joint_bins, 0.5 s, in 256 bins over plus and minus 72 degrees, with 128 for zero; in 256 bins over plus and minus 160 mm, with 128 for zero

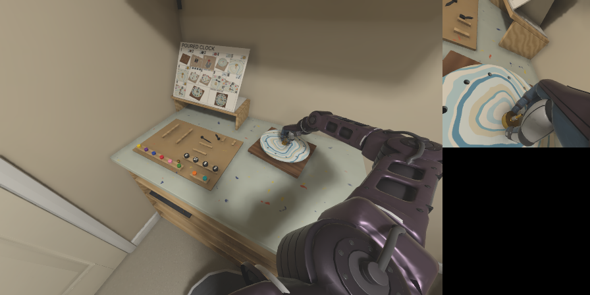R joints 99 95 -114 74 102 -39 -14, 392 -602 59, 0 1 -100, 98 -22 0, 11, tips 8 23 104, 13 55 105, 6 37 59, -8 34 53, -18 34 47. Torso joints 604. Base. Head -34 44. Camera 119 -50 530, 60 -40 -69, -56 -83 0

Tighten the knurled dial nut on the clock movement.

128 128 128 128 128 128 128 56 128 125 128 128 131 128 127 127 130 128 128 130 128 127 130 128 128 128 128 128 128
